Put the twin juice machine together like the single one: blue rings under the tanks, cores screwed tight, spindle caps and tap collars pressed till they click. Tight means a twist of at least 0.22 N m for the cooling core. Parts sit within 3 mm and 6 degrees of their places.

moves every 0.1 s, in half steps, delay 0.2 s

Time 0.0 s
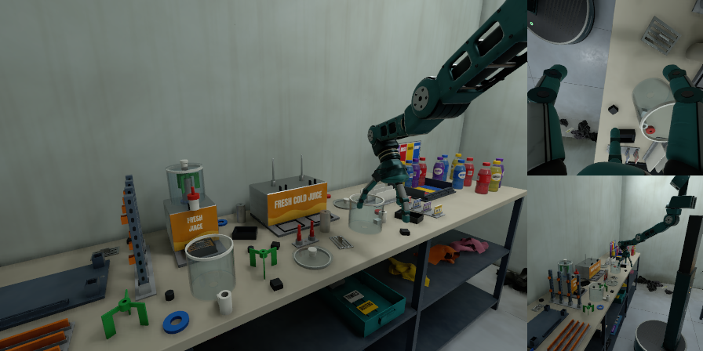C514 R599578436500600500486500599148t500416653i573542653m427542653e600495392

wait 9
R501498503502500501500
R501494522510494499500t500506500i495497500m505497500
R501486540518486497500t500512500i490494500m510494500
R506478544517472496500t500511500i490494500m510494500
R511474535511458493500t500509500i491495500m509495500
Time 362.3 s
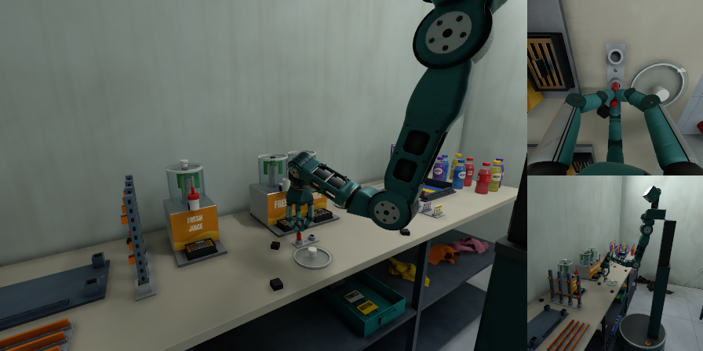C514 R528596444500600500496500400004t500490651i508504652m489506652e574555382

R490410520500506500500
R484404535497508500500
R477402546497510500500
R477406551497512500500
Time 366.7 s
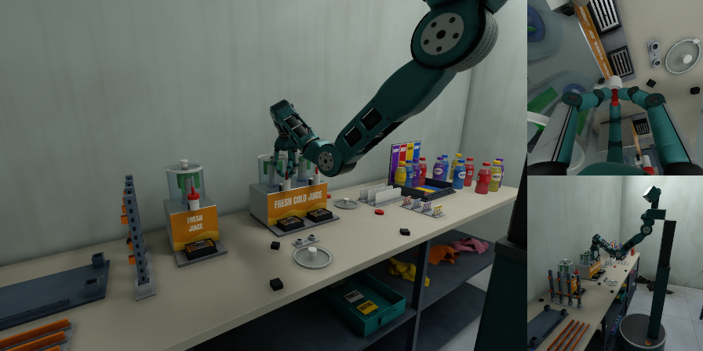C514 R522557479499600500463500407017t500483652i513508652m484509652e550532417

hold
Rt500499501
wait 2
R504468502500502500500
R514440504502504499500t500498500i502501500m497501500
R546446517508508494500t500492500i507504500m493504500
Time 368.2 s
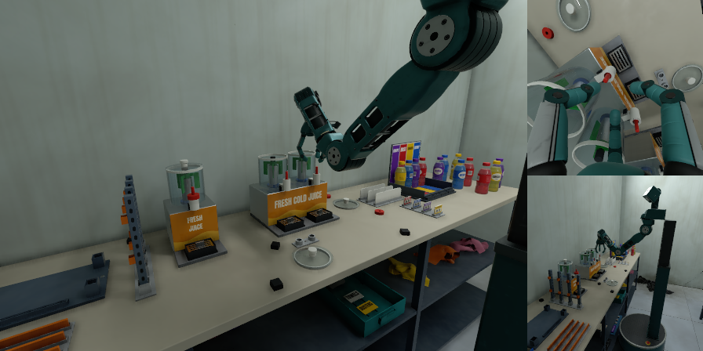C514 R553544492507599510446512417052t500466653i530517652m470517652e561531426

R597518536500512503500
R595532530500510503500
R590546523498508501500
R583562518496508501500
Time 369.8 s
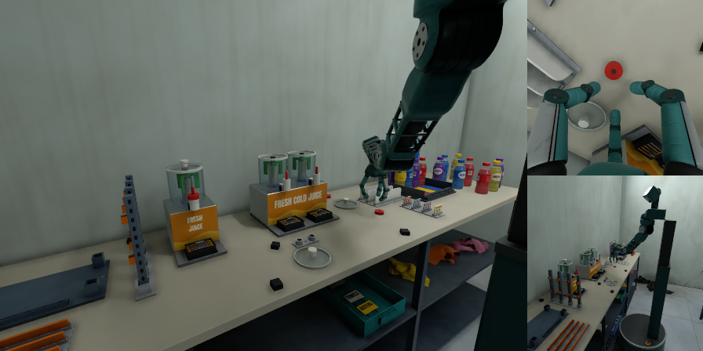C514 R623594505501600500430501429052t500466653i530517652m470517652e598533428

R504510499
hold
hold
hold
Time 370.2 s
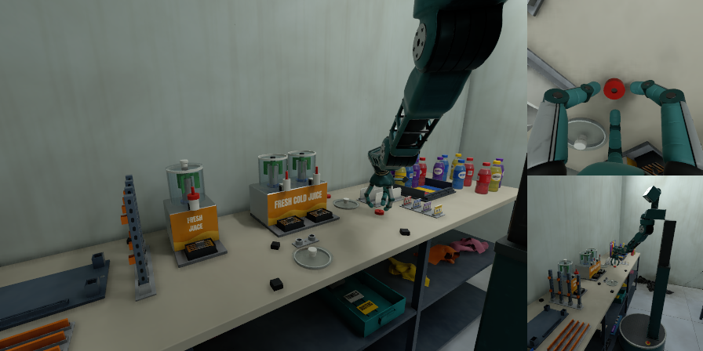C514 R627603505500600499430500429052t500466653i530517652m470517652e600531429

R498512501
R500524503
R500528503
R500526503
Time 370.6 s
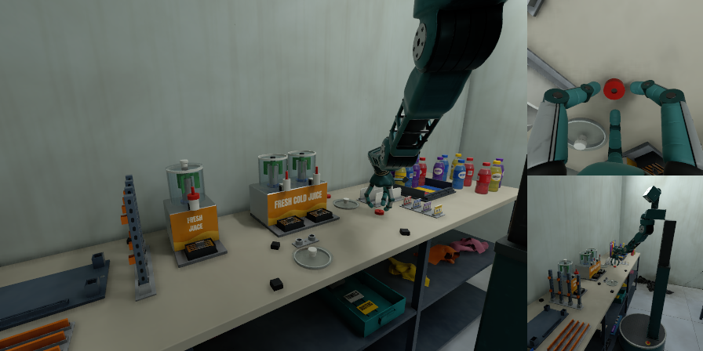C514 R627604504500600500430500429052t500466653i530517652m470517652e600531430

R498518501
hold
hold
Rt500504500i498499500m502499500
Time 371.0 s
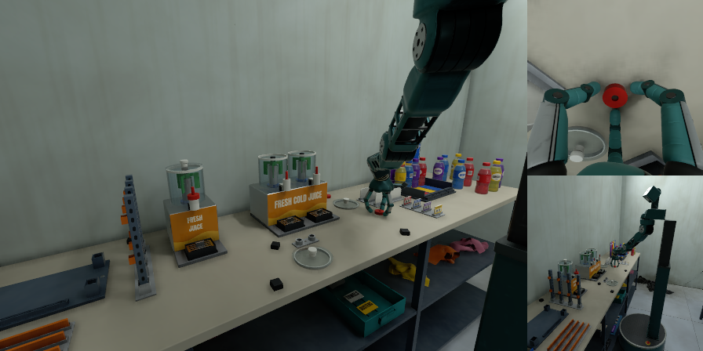C514 R627609505500600499430500428052t500466653i530517652m470517652e601527433

Rt500506500i496498500m504498500
Rt500506500m504498500
Rt500506500i496498500m504498500
Rt500506500i496498500m504498500
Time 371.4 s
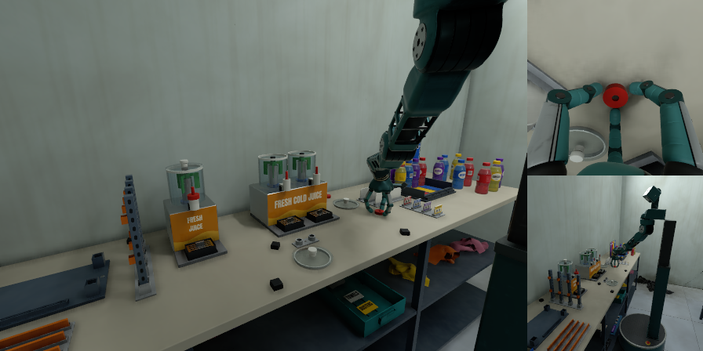C514 R627609505500600500430500429046t500470653i528516652m472516652e601527433

Rt500506500i496498500m504498500
Rt500506500i496498500m504498500
Rt500501500i499500500m504497500
Rt500506497i493496497m507496497
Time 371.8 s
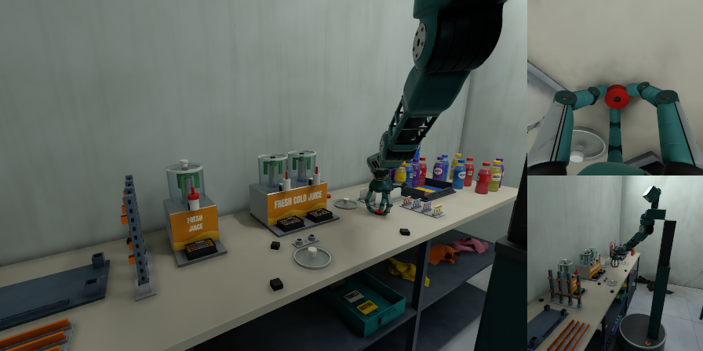C514 R627609505500600500430500429035t500477653i524514653m476514653e601527433

Rt500516492i480488490m519489490
Rt500526486i469482481m529483481
Rt500524488i470483482m527484483
hold
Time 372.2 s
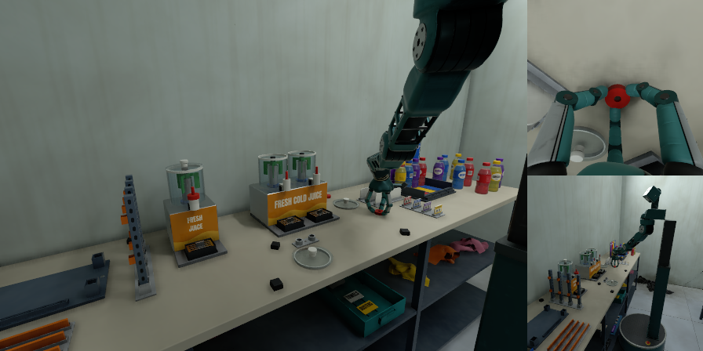C514 R627609505500600500430500429031t500479652i523513652m479512652e601527433

Rt500522488m526485484
hold
Ri470482481m527485484
hold
R500496500t500523487i468481480m528484482
R494470502t500524487i468481479m529484482
R482440504500502497500m529484481
R460422504499502496500i467480478m530484481
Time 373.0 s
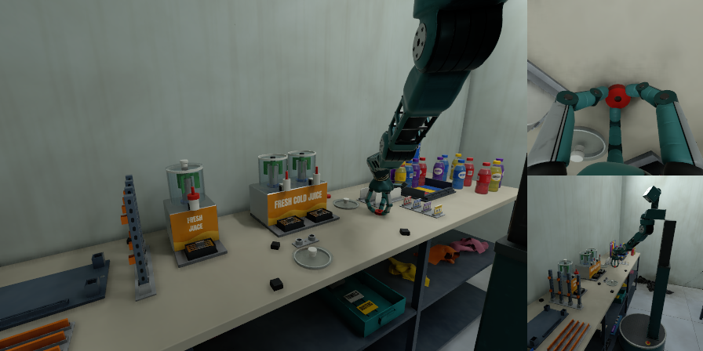C514 R627609505500600500430500429030t500480652i523513652m480512651e601527433

R441416503496500495500t500525486i466480477m531483480
R434416504496500495500
R432416505496500495500m530484480
R434418504496500495500m530484480
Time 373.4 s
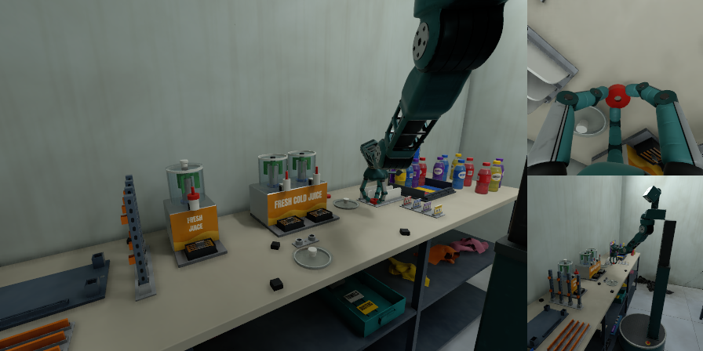C514 R619593506503600499430501429030t500480652i523513652m480512651e595533429

R433418502498498497500m530484480
R430420502498498497500m531484480
R429420500498498497500m531484480
R426422497499496496500i466480477m531484480
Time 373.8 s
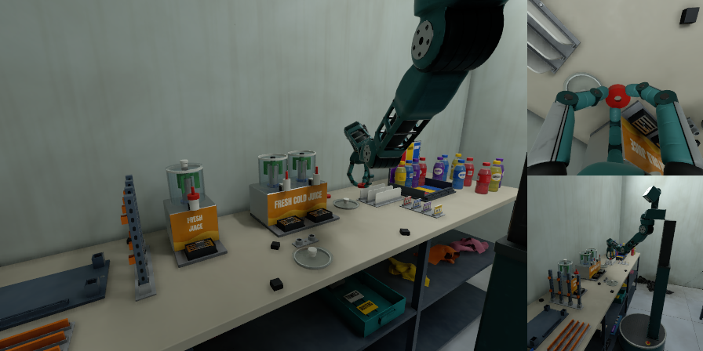C514 R604575506506600498430503429030t500480652i523513652m480512651e587531430

R427424494501494494500i466480477m531484480
R425428485503494495500i466480477m531484480
R423432479506492495500i466480477m531484480
R415444473506490495500i466480477m531485480
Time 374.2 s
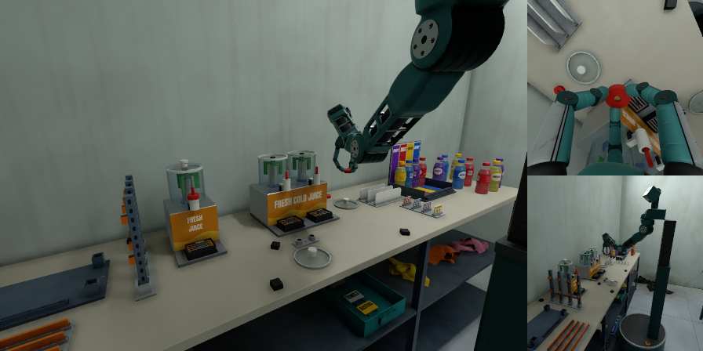C514 R589558506510599498432505427030t500480652i523513652m480512651e578528434

R410458467506490495500i466480477m531485480
R406472465505488496500i466480477m531485480
R403482461503486500500m531485480
R403490461500486503500m531485480
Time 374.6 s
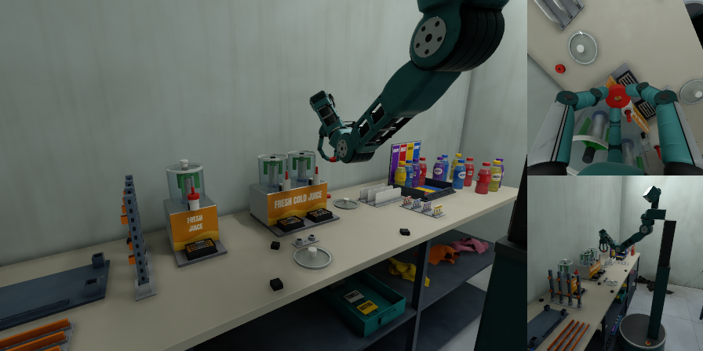C514 R570545500514599504438512423030t500480652i523513652m480512651e567527432

R403494461498486504500t501525486m531485480
R402500463495484507500t501525486i466480476m531485480
R403504464493484511500t501525486i466480476m531485480
R402510463490484513500t501525486i466479476m531485480
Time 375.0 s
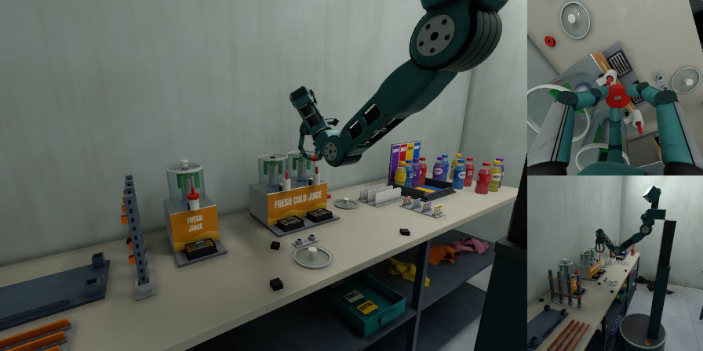C514 R549542491512599507446512417030t500480652i523513652m480512651e556528427

R409514465487486513500t501525486m531485480
R431522473489490509500t501525486m531485480
R455526482492494506500t501525486m531486480
R480518490t501525486m531486480
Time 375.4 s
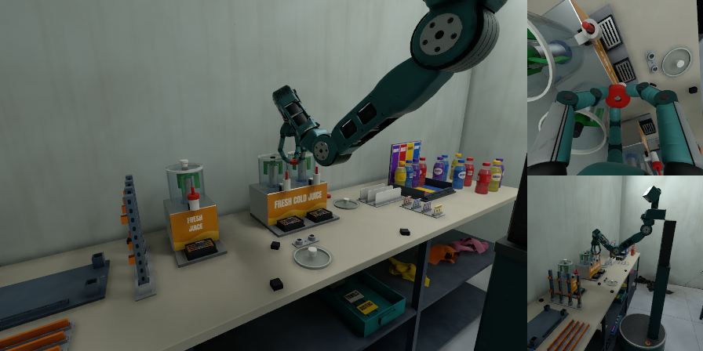C514 R527545483504600501456502410030t500480652i523513652m480512651e548526423

R496506498t501525486m531486480
R501500502500500503500t501525486i466479476m531486480
Rt501525486i466479476m531486480
Rt501525486i466479476m531486480
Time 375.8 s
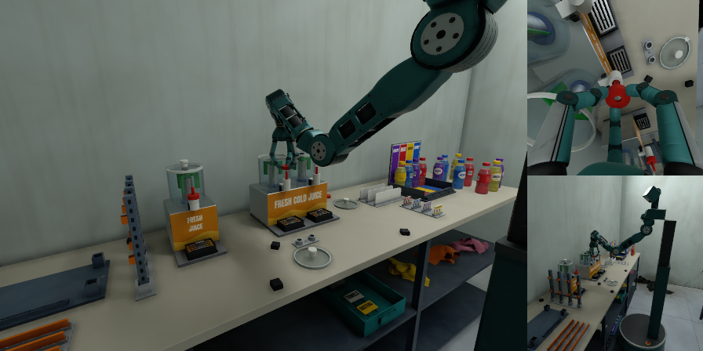C514 R521548481502600497458498409030t500480652i523513652m480512651e546526422

Rt501525486i466479476m531486480
R502504499t501525486i466479476m531486480
R503510500t501525486i466479476m531486480
R501516502t501525486i466479476m531486480
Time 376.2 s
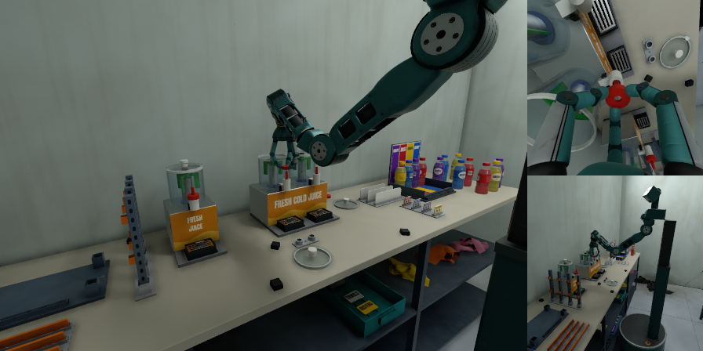C514 R521548481501600497458497409030t500480652i523513652m480512651e547526422

R501520502499500498500t501525487i466479476m531486481
R500526500t501525487i466479476m531486481
R500530500t501525487i466479476m531486481
R500532500t501525486i466479476m531486481
